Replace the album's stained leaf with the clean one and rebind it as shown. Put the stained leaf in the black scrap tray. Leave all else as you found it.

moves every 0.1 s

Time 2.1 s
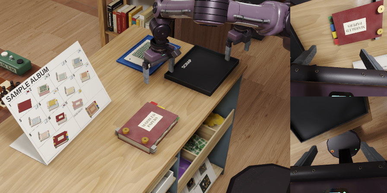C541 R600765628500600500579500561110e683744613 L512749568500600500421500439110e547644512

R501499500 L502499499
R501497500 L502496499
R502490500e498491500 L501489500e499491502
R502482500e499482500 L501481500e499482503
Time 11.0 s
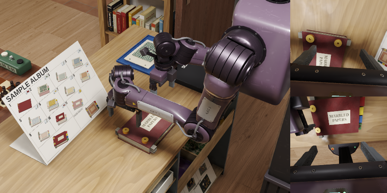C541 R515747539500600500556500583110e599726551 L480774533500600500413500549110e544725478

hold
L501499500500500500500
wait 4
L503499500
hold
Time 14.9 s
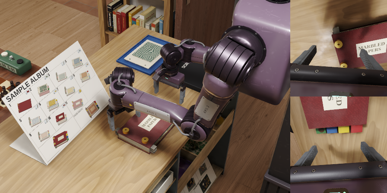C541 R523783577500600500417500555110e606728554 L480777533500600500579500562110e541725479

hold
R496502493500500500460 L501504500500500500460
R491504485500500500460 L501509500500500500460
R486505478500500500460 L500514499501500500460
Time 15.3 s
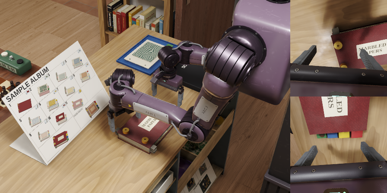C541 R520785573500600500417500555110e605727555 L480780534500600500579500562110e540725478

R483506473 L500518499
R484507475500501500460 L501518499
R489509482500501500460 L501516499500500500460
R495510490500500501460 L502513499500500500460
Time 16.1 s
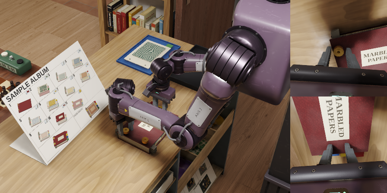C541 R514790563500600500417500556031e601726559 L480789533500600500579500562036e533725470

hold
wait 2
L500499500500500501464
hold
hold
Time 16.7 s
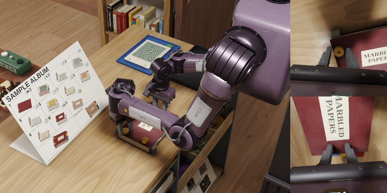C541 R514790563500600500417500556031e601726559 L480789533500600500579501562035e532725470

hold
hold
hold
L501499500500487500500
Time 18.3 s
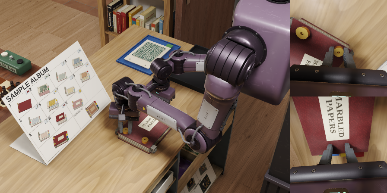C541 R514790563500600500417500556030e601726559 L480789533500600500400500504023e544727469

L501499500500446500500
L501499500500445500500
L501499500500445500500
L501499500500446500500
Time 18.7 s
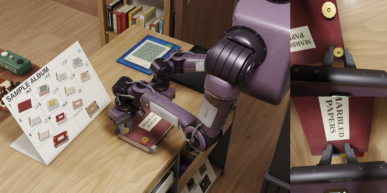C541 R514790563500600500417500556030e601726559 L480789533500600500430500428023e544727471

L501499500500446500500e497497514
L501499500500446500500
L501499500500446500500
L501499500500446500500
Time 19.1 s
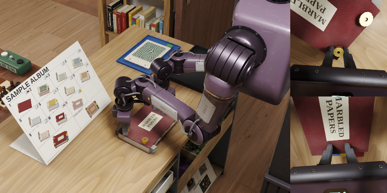C541 R514790563500600500417500556030e601726559 L480789533500600500506500400023e544726476

L501499500500445500500
L501499500500445500500e498496512
L501499500500446500500e498499504
L501499500500446500500e498499503
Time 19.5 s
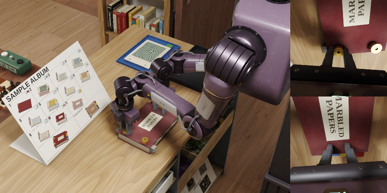C541 R514790563500600500417500556030e601727559 L480789533500600500578500437023e543725481

L501499500500446500500e498499503
L501499500500445500500e499499502
L501499500500445500500e499499501
L501499500500446500500e499499501
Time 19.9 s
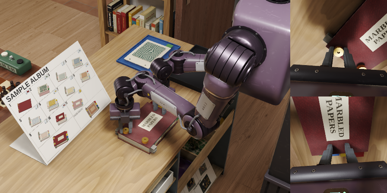C541 R514790563500600500417500556030e601726559 L480789533500600500600500505023e543724481

L501499500500445500500e499500501
L501499500500445500500e499500500
L501499500500446500500e499500500
L501499500500458500510e499500501
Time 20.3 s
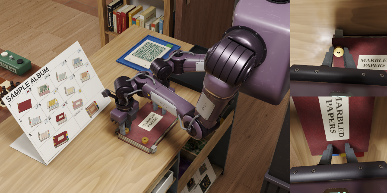C541 R514790563500600500417500556030e601726559 L480789533500600500557500582023e543725481

L501499500500480500500
L501499500500495500500
hold
hold
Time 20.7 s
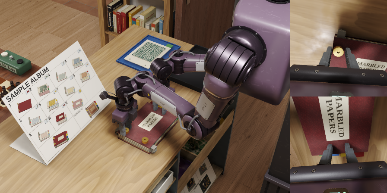C541 R514790563500600500417500556030e601727559 L480789533500600500548500588033e543725481

hold
L500500500500512500500
L500500500500535500500
L501499499500550500500
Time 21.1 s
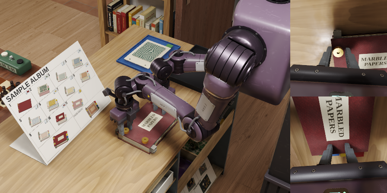C541 R514790563500600500417500556030e601726559 L480789534500600500568500573033e543725479

L501499499500554500500
L500500499500554500500
L501500499501554500500
L501500499501554500500
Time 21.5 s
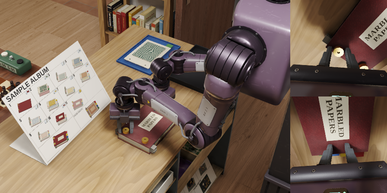C541 R514790563500600500417500556030e601726559 L480789533500600500600500499033e544727473

L501499500500554500500
L501499500500554500500
L500499500500554500500
L500500500500554500500
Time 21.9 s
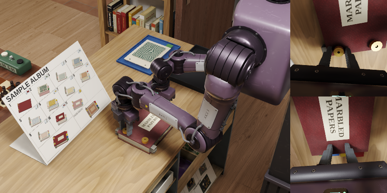C541 R514790563500600500417500556030e600726559 L480789533499600500558500419033e544727470

L501500500500554499500
L501499500500555499500
L501499500500554500500
L500500500500554500500
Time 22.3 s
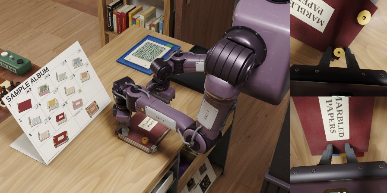C541 R514790563500600500417500556030e600726559 L480789533500600500479500402033e543727469

L500500500500554500500
L500499500500554500500e489498503
L501499500500554500500
L501499499500554499500
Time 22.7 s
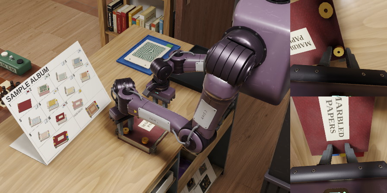C541 R514790563500600500417500556030e600727559 L480789533500600500413499450033e540727469

L501500500500555499500
L501500500500555500500
L501499500500554500500
L501499500500554500500e477493502
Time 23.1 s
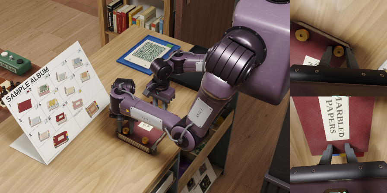C541 R514790563500600500417500556030e601727559 L480789533500600500402500521033e534725470

L500499500500554500500
L500500499500554499500e484494501
L501499499500554499500e495497502
L502499500500554500500e498499501
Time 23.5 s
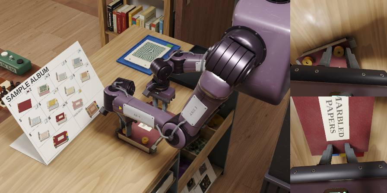C541 R514790563500600500417500556030e601726559 L480789533500600500459500591033e527723470

L501499501500554500500e499500501
L501499500500555500500e500500501
L501499500500555500500e499500500
L501500500500555500500e499500500
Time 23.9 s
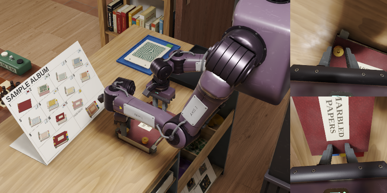C541 R514790563500600500417500556030e601726559 L480789533500600500540500592033e527723470

L500500500500554500500e498500500
L501499500500542500500
L501499500500520500500e496498500
hold
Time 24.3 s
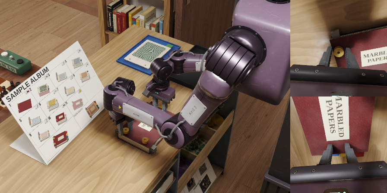C541 R514790563500600500417500556030e601726559 L480789533500600500578500562033e526723470

hold
hold
L500499499500500500467
hold
L501499500
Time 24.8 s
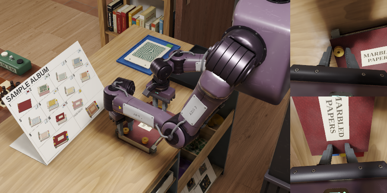C541 R514790563500600500417500556030e601726559 L480789533500600500578500562033e527723470

hold
hold
hold
hold
hold
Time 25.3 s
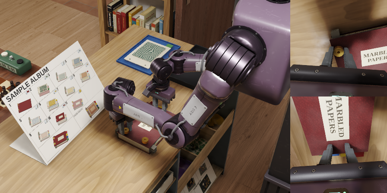C541 R514790563500600500417500556030e601726559 L480789533500600500578500562025e527723470

L501499500500488500500
L501499500501466500500
L501499500500450500500
L501499500500445500500
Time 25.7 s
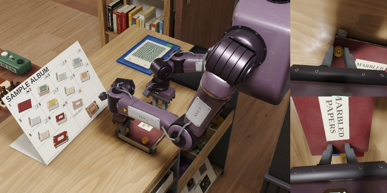C541 R514790563500600500417500556030e601726559 L480789533500600500534500594025e532724470

L501499500500445500500
L501499500500445500500
L501499500500445500500
L501499500500445500500
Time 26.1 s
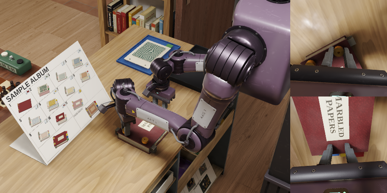C541 R514790563500600500417500556030e601726559 L480789533500600500463500593025e538726469

L501499500500446500500
L501499500500445500500
L501499500500445500500
L501499500500446500500
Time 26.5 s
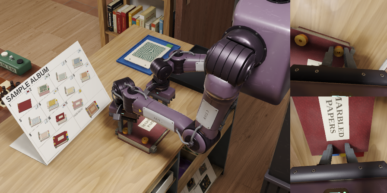C541 R514790563500600500417500556030e600726559 L480789533500600500403500524025e542727469

L501499500500446500500
L501499500500446500500
L501499500500446500500
L501499500500446500500
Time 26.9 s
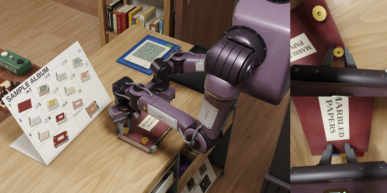C541 R514790563500600500417500556030e600726559 L480789533500600500411500454025e544727469

L501499500500445500500
R502502500 L501499500500445500500
L501499500500446500500
L501499500500446500500
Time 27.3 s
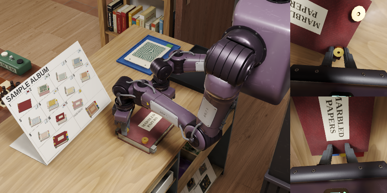C541 R514790563500600500417500556030e601726559 L480789533500600500485500401025e544727471

L501499500500446500500
L501499500500446500500e497497517
L501499500500446500500
L501499500500445500500
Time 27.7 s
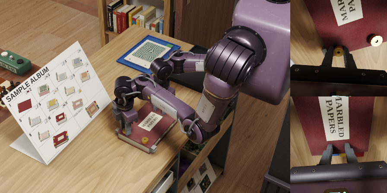C541 R514790563500600500417500556030e601726559 L480789533500600500563500423025e543726477

L501499500500445500500e499495516
L501499500500446500500e499497509
L501499500500446500500e499499504
L501499500500446500500e499500502
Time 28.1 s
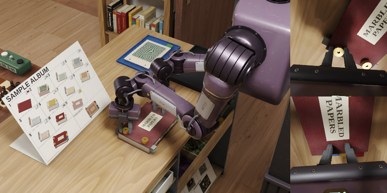C541 R514790563500600500417500556030e601726559 L480789533500600500600500495025e543724481

L501499500500445500500e499500501
L501499500500445500500e500499503
L501499500500445500500e500499504
L501499500500446500500e500500502
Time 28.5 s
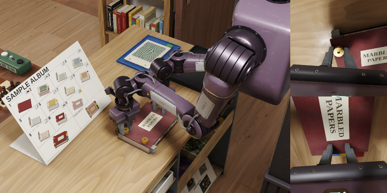C541 R514790563500600500417500556030e601726559 L480789533500600500578500563025e543724481

L501499500500458500510e499500501
L501499500500480500508
hold
hold
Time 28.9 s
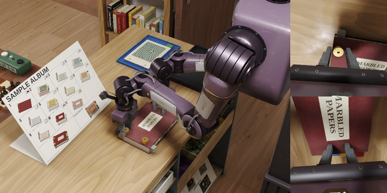C541 R514790563500600500417500556030e601726559 L480789533500600500548500588035e543724481

hold
hold
L500499500500512500500
L500499500500534500500
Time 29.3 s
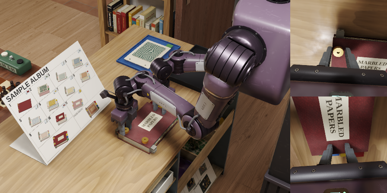C541 R514790563500600500417500556030e601726559 L480789533500600500561500580033e543724481

L501500499500550500500
L501500499501555500500
L501499499501555500500
L501499500500554500500
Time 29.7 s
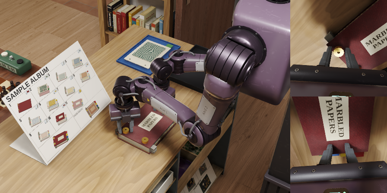C541 R514790563500600500417500556030e601726559 L480789533500600500598500519033e543726475

L501500500500554500500
L501499500501554500500
L501499500501554500500
L501500499500554500500
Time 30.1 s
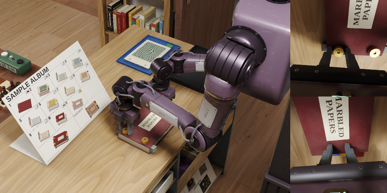C541 R514790563500600500417500556030e601726559 L480789533500600500573500432033e544727471

L501499500500554500500
L501499500500554500500
L501500500500554500500
L501500500500554500500
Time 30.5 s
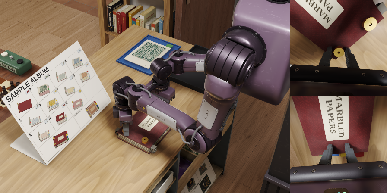C541 R514790563500600500417500556030e601726559 L480789533500600500500500400033e544727469

L500499500500554500500
L500499500500555499500
L501500500500555499500
L501499500500554500500e488498503
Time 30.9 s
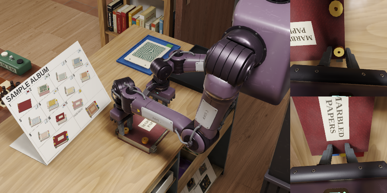C541 R514790563500600500417500556030e601726559 L480789533500600500425500434033e542727469

L501499499500554500500
L501500500500554500500
L501500500500554500500
L501499500500554499500
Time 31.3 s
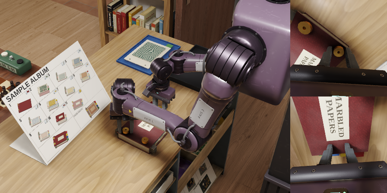C541 R514790563500600500417500556030e601726559 L480789533499600500401499511033e536726469

L501499500500554499500
L501499500500554500500
L501499499500554500500e482494500
L501499500500554500500e491496501
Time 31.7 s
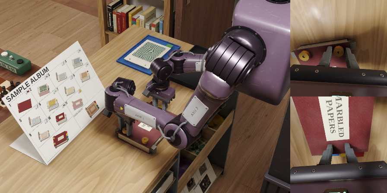C541 R514790563500600500417500556030e601726559 L480789533500600500441500581033e529723470

L501499500500554500500e495498501
L502500500500555500500e496499501
L501500500500555500500e498499502
L501499500500554500500e499499502
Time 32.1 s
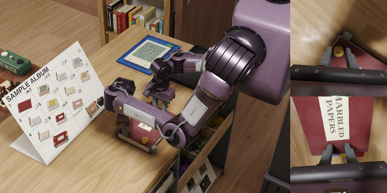C541 R514790563500600500417500556030e601727559 L480789533500600500520500598033e528723470

L501499500500554500500e499499501
L501499500500555500500e499499501
L501499500500543500500e500500501
L501499500500520500500
